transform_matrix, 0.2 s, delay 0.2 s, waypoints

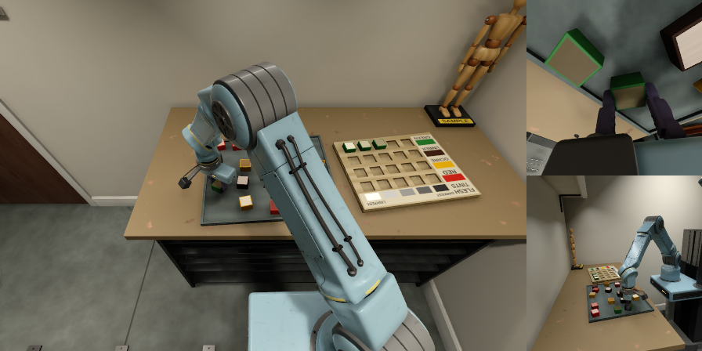R 508 328 31, 1 0 -100, -48 -88 0, 35. Base. Camera 16 183 662, 63 -1 -78, -2 -100 0
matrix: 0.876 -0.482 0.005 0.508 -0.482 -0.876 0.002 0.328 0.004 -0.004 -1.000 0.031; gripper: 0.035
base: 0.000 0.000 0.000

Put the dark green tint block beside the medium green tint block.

matrix: 0.882 -0.471 0.005 0.514 -0.471 -0.882 0.005 0.306 0.002 -0.007 -1.000 0.069; gripper: 0.025
base: 0.000 -0.001 0.000
